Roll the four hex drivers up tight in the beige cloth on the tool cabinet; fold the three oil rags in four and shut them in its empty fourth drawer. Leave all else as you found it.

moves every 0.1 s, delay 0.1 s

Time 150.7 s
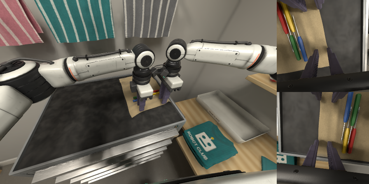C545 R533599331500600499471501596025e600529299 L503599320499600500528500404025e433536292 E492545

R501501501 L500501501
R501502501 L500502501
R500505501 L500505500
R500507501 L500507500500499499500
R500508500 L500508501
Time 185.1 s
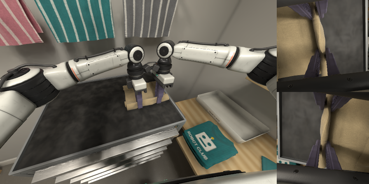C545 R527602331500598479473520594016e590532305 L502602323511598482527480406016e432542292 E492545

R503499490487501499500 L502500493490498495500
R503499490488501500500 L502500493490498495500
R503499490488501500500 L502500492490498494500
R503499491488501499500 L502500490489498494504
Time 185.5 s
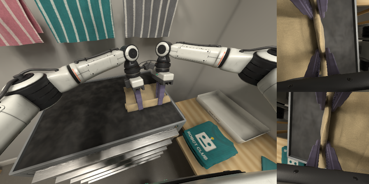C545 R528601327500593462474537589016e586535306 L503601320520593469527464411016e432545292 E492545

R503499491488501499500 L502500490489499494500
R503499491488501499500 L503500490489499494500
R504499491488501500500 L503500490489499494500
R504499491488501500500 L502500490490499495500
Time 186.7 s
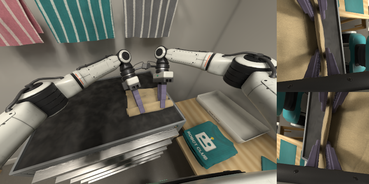C545 R530600320501577436477562575016e579538308 L505600313533578448523439424016e434551291 E492545

R502502502
L499504500499500500500
hold
R500505502500500500510 L499506502500500500511
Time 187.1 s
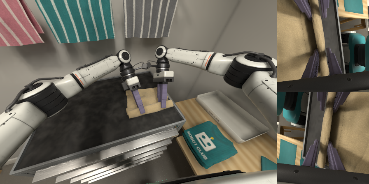C545 R530599321501577437477562575026e580538309 L505600313534578447522439424026e434551292 E492545

R500504503 L498505503
R499506506501500500514 L497507506500500501514
R499505508 L497506508
R499507509 L496508509
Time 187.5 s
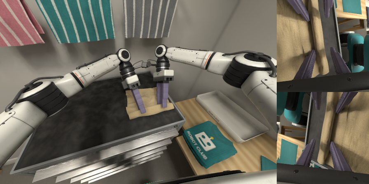C545 R530598322501578437477562575047e578538310 L505598314534578447522439424048e435550293 E492545

R498505510 L496507510
R498504509 L497505509
R498503508 L497504507
R498502507501500500503 L498503506501500501503
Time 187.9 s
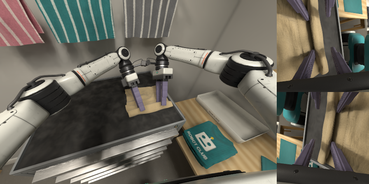C545 R529597325501578437477562575048e575538309 L503598317534578447522439424048e437549292 E492545

R498500506502500500500 L498501507502500501500
R498496507505500500510 L498497507505500502510
R497491509510499501500 L498492508509501504500
R497489510514498502503 L498488509512502506512
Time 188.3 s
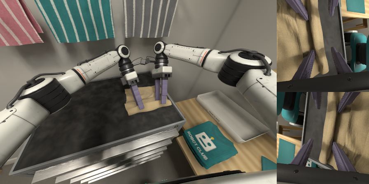C545 R529596327501581441477558578059e576535309 L503597319531581451524444421055e436546292 E492545

R499491507516498502500 L498490506514501507500
R500495502516499501503e525484492 L499496501514501508503e488486501
R500498498516499501500 L500499497513502508500e490487499
R501500495516499501500 L502499495513502508500
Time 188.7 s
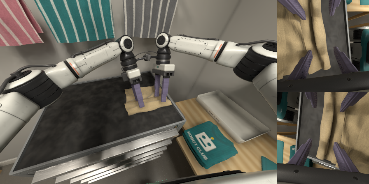C545 R528593329500591459474540588065e584530307 L502593321522592466527461412064e433541292 E492545

R502500493515499501500 L503500493513501508500
R502500493515499500500 L502501493513501508500
R502503493515499500500 L502503493513501508500
R502504494515499500500 L502504494513501508500
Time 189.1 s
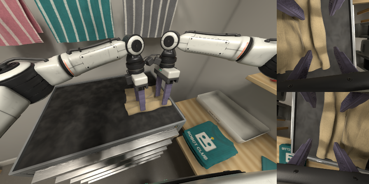C545 R529593326500599485472514595065e596525301 L503593318508599488528486405064e431535292 E492545

R501504495511499500500 L502503496509500506500
R500502497506500500500 L501502497505500504500
R500501499502500500500
hold
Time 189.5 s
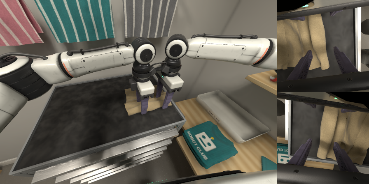C545 R529594324500600500471500596065e600525299 L503595317499600501528501404064e433533292 E492545

L500500500500500500500
R500501500500500500500
hold
hold
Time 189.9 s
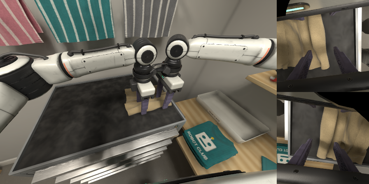C545 R529594324500600500471500596065e600525299 L503595317499600501528501404064e433533292 E492545

hold
hold
hold
hold
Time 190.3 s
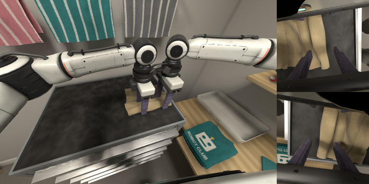C545 R529594324500600500471500596065e600525299 L503594317499600501528501404064e433533292 E492545

hold
hold
hold
hold
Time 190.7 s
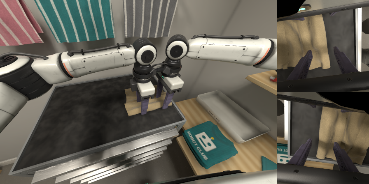C545 R529594324500600500471500596065e600525299 L503595317499600501528501404064e433533292 E492545

hold
hold
hold
hold
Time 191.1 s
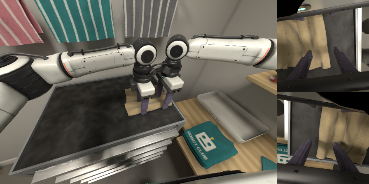C545 R529594324500600500471500596065e600525299 L503595317499600501528501404064e433533292 E492545

hold
hold
hold
hold
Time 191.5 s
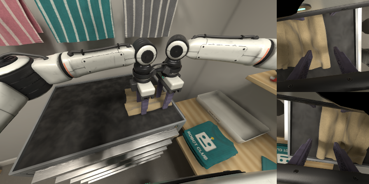C545 R529594324500600500471500596065e600525299 L503595317499600501528501404064e433533292 E492545

hold
R499500508501500500497e497495501 L497500507501500500497
R498500518e495498503 L494501517501500500494
R495500531503500501500e490501506 L489501531502500501500
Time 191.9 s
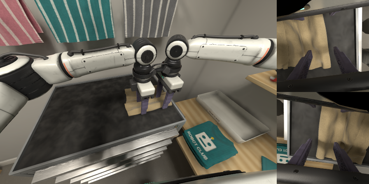C545 R529594327500600501471499596065e599525300 L503595319499600501528502404064e433533292 E492545

R493502542504500501494e486502508 L485501542504500501500
R494502544505500501500e485502508 L484501543505500501494
R495502540505500501494e488503506 L485501540505500501500
R498502534505500501500e490503505 L488501535505500502494
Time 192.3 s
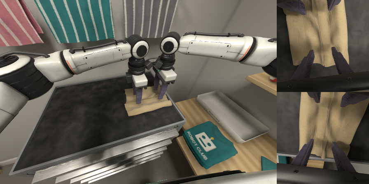C545 R526595344498600506471494596050e592526303 L496595336498600506528507404052e434533292 E492545

R499503528505500502494e494502503 L489502530505500502500
R501506522505500502500e499504501 L490504525505500501494
R502509517504500501494 L492506521504500501500
R502513511 L493511516502500501494
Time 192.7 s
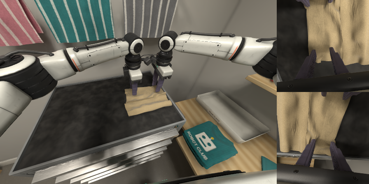C545 R526597354496599512471488595044e590527304 L492596347496599512528513405040e436533292 E492545

R502515506501500500494 L495515511501500500500
R502513503 L497515506501500500494
R500509501500500500494 L499512502
R498505503 L500506501500500500494
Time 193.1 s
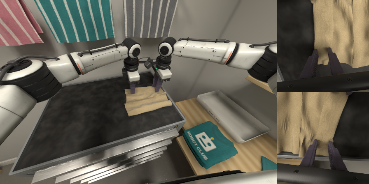C545 R527602358496599513471486595032e590530304 L490602352495599514528515405028e437536293 E492545

R497504507500500500494 L499505502
R495504512 L497505504500500500494
R493504515500500500494 L496504506
R492504516 L495504507500500500494
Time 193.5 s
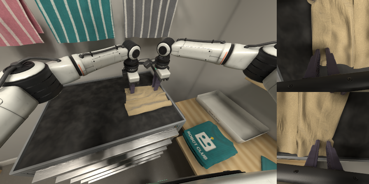C545 R525603362496599513471486595014e585531307 L489603354496599514528515405016e437537293 E492545

R492503515500500500495 L496504506
R495501509 L497502503500499500497
R497498503501500500497 L499499501
R498489498 L500490499500500501500
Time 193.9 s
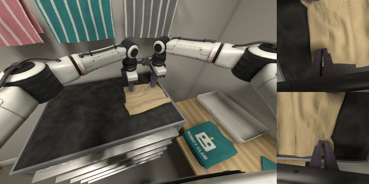C545 R523603366496599513471487595000e581531308 L488603355496599514528515405005e437537293 E492545

R498480495500500500508 L502481497e502486500
R499481494 L503481496
R500489496 L502488497
R501496499 L501495499
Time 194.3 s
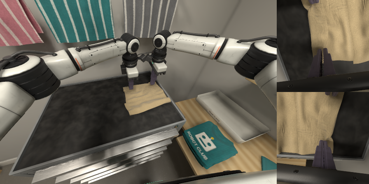C545 R522596364496599513471486595000e582528307 L488596354495599514528515405005e437532293 E492545

L500498500
hold
hold
hold
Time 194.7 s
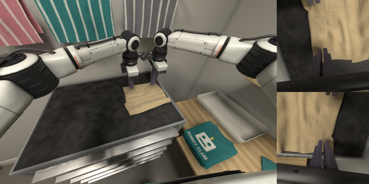C545 R522595364496599513471486595006e582528307 L488595354495599514528515405005e437532293 E492545

hold
R500499495499500500504 L502499496499500499505
R500497489498500500517e504494498 L504498490498500499518
R501495480496500499500 L507496481496500499500
R502495472495500498523 L511494474494500498518
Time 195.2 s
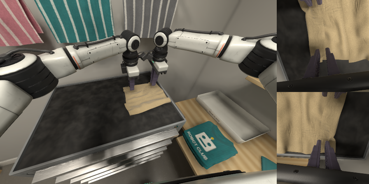C545 R522594359497599510471490595023e584526306 L490594349497599511528511405023e436532292 E492545

R503496468494500498500 L512495471493500498500
R505497468493500498510 L512497471492499498510
R506499469491500498500 L512499470491499497500
R507501469490500498508e505499498 L512501470491500497508
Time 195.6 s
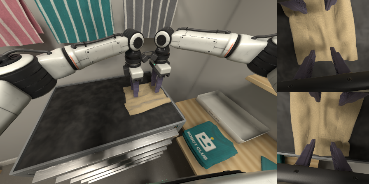C545 R524593345500600500471500596045e587526305 L496593336500600499529499404046e435533292 E492545

R508504468489500497500e504499498 L510503470490500497500
R509505470489500497503 L509505470489500497503e499506500
R507505477492500497500 L506505477491500497500
R505503486495500498500 L504503486495500498500
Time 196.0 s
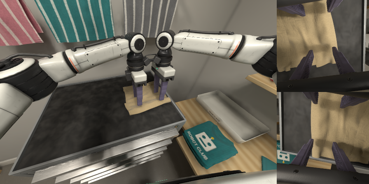C545 R528594333504599486471515595056e589525304 L500594324505599485529485405057e434535292 E492545

R502502494497500499500
L500500499499500500500
R500500500
hold
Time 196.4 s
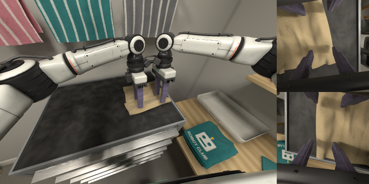C545 R529595331505598483472518594056e589526304 L500594323505598483529482406057e434535292 E492545

R500500500500500500494 L500501499500501500494
R500501501502500501500 L501502499502501501500
R499503502505500502500 L502502499504500501500
R499505503509500503494 L504504498508500502500
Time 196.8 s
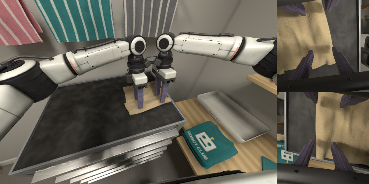C545 R528595332504599487471514595050e591526303 L501595322504599486528485405057e434535292 E492545

R499506503512500503500 L504506497511500503500
R499507502510500503494 L503507498509500503500
R500508501 L501506500506500502494
R500506501501500500494 L500504501
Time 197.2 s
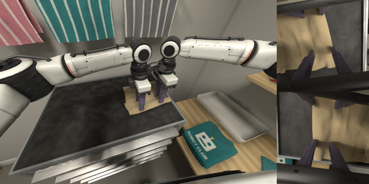C545 R528598333500600500471500596038e596527301 L502598322500600499528499404045e433535292 E492545

L500502501500500500494
R500502500500500500494 L500504500500500500500
R500504500 L500506499500500500494
R501504498500500500494 L500505499
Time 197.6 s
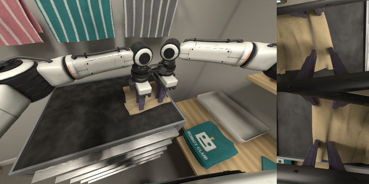C545 R528599333500600500471500596026e596528301 L502599322500600500528500404033e433536292 E492545

R501503496 L500502499500500500494
R502503493500500500494 L501502497
R503502491 L502502495500500500494
R504503490499500500495 L502502492
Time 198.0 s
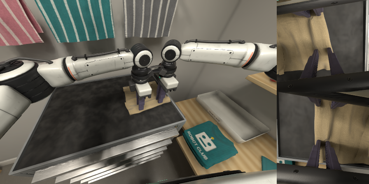C545 R529599330500600501471499596015e598528301 L502600321500600500528500404021e433536292 E492545

R504503489e507497496 L502502491500500500494
R504503489500500500497 L502502491
R504503489 L503503490499500501495
R504503490499500499505 L503502491
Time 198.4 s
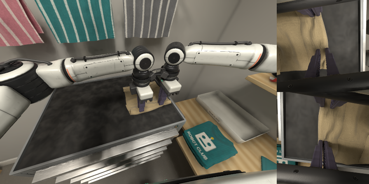C545 R530600326500600501471499596004e601527299 L503600317500600500529500404010e432536293 E492545

R504503492 L502502492500500500497
R504503492 L502502492
R504503491 L502502492499500500505
R504503491 L502502492
